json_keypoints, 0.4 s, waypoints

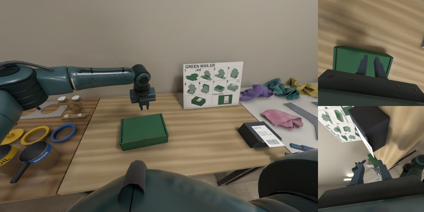R 205 -589 100, 69 68 -25, -35 2 -94, 40. L 524 -10 147, 21 0 -98, 0 -100 0, 20. Base. Head -10 43. Camera 110 -14 535, 72 -13 -68, -18 -98 0
{"right": {"points": [121.8, -670.6, 129.8, 215.1, -589.5, 128.5, 194.3, -588.6, 72.3]}, "left": {"points": [499.1, -10.0, 264.8, 524.0, -30.0, 147.4, 524.0, 10.0, 147.4]}, "base": [0.0, 0.0, 0.000], "head": [-0.176, 0.750]}

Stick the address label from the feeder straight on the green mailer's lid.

{"right": {"points": [157.7, -669.9, 110.6, 252.2, -590.0, 109.1, 231.0, -588.6, 53.0]}, "left": {"points": [499.6, -10.3, 264.2, 524.5, -30.2, 146.8, 524.5, 9.8, 146.8]}, "head": [-0.173, 0.749]}
